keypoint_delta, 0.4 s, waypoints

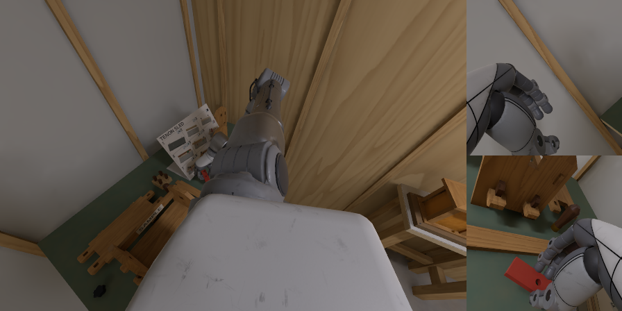R -156 705 525, -3 100 2, -89 -2 -46, 23, tips 15 27 135, 26 67 135, 7 66 135, -12 47 60. L -648 388 -100, -29 91 28, 66 40 -63, 32, tips 15 -27 134, 25 -75 135, 7 -74 135, -11 -75 131. Base. Head -81 46. Camera 1589, 0 72 70, 100 0 0

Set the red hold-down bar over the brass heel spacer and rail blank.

R508485496473500492494495533t501518496i499494498m500492497r500499500 L501499500501500499501500499t500499500 B500500500 E501500
